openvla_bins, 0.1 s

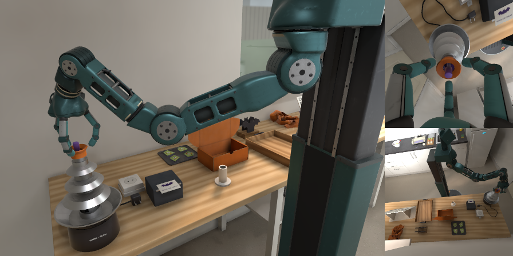R -332 49 703, 2 93 36, 89 15 -43, 62, tips 0 -39 152, 34 20 152, -34 20 152. Base. Camera 1387, -3 -93 -36

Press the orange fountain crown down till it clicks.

128 125 127 128 128 128 79 128 132 128 125 126 128 131 126 128 128 128 128
